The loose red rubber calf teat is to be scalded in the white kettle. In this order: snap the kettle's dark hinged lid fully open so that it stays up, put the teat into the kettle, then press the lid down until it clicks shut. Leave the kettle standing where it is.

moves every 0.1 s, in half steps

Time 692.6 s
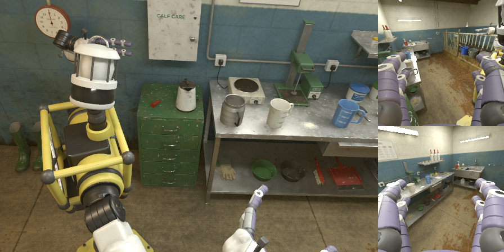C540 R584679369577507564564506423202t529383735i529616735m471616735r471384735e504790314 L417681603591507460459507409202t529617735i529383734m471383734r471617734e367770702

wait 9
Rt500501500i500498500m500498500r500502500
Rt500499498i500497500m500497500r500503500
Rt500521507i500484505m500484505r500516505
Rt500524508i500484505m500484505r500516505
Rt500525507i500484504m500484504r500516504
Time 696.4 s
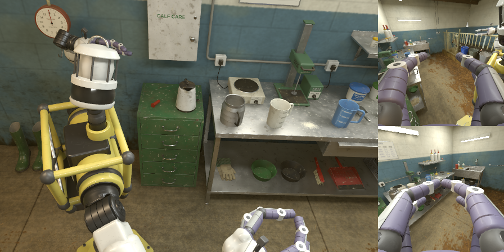C540 R584680371576507565565506424001t529487735i529513735m471563735r471437735e504791315 L417680605592507461460506408084t529556743i529447743m471383734r471617734e367770702

R498520567498486499500 L510484555493488510500t500493498i500505498
R496526582498482499500 L513480565491484511500t500493498i500506498
R496532592498480499500 L518480574490482513500t500493497i500505498
R496536603498478499500 L521480580489480515500t500493497i500505498
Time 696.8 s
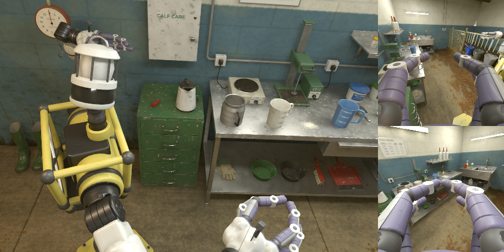C540 R583685388568508573573505432001t529487734i529513735m471562735r471438735e505794317 L420677618594513468468497405069t529548740i529453740m471383735r471617734e360767702

R493540619498474499500 L524478589488476517500t500493497i500505498
R491544632498472499500 L525480592486474516500t500492497i500505498
R490548640498470499500 L527482591487472514500t500493497i500505498
R488550650498468499500 L532486591486472516500i500504497
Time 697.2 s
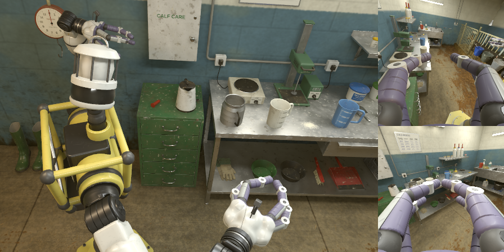C540 R581694416554509584584503446001t529487734i529513735m471562735r471438735e508799322 L426673638595523481484485402054t529538736i529459738m471383734r471617734e350761702

R486550654498470499500 L532490591486472516500i500504497
R483552655498472499500e533522543 L534494590486470516500i500503498
R482552654501472498500 L538500587486470516500i500502499
R482552652501474498500 L542506582486470516500
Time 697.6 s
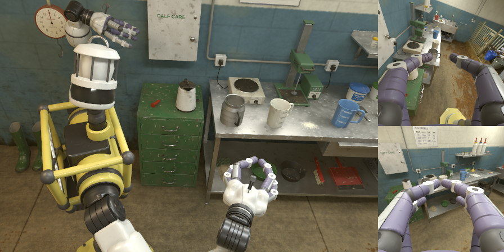C540 R578704445538511592592502461001t529487734i529513735m471562735r471438735e515802330 L432672655594534493502475403048t529536735i529463735m471383734r471617734e339752700

R480554653501476498500 L545514577486472516500
R475554658500478500500 L549522572486472516500
R473556659500480500500e547526580 L554532566486472516500
R472554652501482498500e545530590 L556540560489472515500
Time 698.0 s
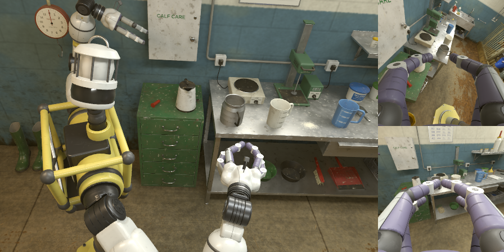C540 R573715478523512597597502477001t529487734i529513735m471562735r471438735e524805343 L442676671588548505524467409047t529536735i529463735m471383734r471617734e329742698

R466556654501484498500e542534598 L560546553489472515500
R466556654501486498500e538534602 L561552549486472516500
R465556651500486500500e532534604 L563558541487474514500
R463558652500488500500e528534609 L563562535487476514500
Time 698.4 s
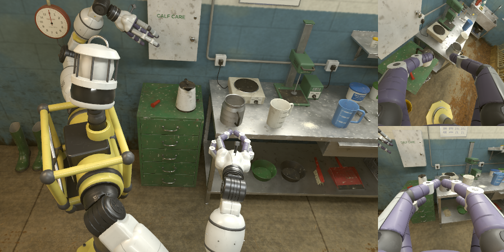C540 R565729515510513599599501489001t529487734i529513735m471562735r471438735e533812364 L456689684576563517549463421047t529536735i529463735m471383735r471617734e321727694

R462556649500490500500e522534608 L564566533487476514500
R458556648500492500500e514536611 L564568529485476513500
R458556648501494498500e506536614 L564568524486476511500
R455560651500494500500e499536616 L566572523487476514500
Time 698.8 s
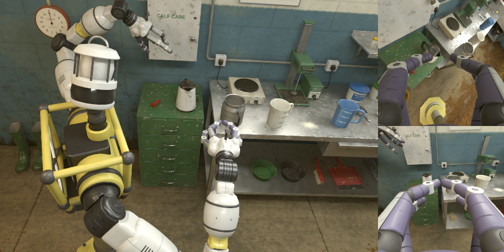C540 R557741547504513599600500496001t529487734i529513735m471562735r471438735e537818388 L469703690562575523567464436047t529536735i529464735m471383735r471617734e319705687

R454558648500494500500e492536617 L565572522487478514500
R452558647500496500500e486534619 L565570520485478513500
R453558645500498500500e479532616 L561570521485478513500
R449558648500498500500e473530615 L561570521487478514500
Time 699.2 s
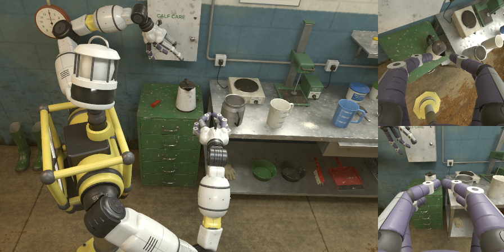C540 R548751574500514599600500500000t529487734i529513735m471562735r471438735e535825412 L481717694549584524580468450047t529536735i529464735m471383735r471617734e330682682

R449560648500498500500e466528614 L563570517487476514500
R447560647500498500500e460526614 L563570517487476514500
R448560645e455522611 L562570519485476513500
R448558645e452518608 L562570519485478515500
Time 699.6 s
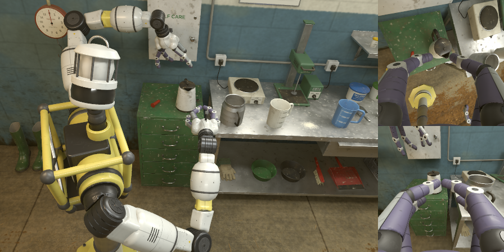C540 R536765610497514599600500503000t529487734i529513735m471562735r471438735e528829436 L494734699530593522593476472047t529536735i529464735m471383735r471617734e351667678

R451556640500500500500e452514603 L560572518486478516500
R455554631 L561572516487478514500
R457548621 L559572515487476514500
R461542612 L556572516487478514500
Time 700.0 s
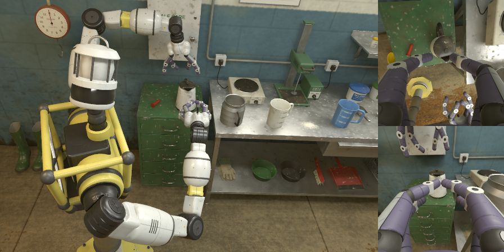C540 R526776638495514599600500505000t529487734i529513735m471562735r471438735e520829457 L506749702514598515599488490047t529536735i529464735m471383735r471617734e377663675

R470536596e457498571 L551570514490480513500e598524507
R475532585e459496563 L543562511493484510500e579544520
R477526575e467494555 L533556508494486508500e562542519
R485522563e472490547 L527550508496488505500e546540519
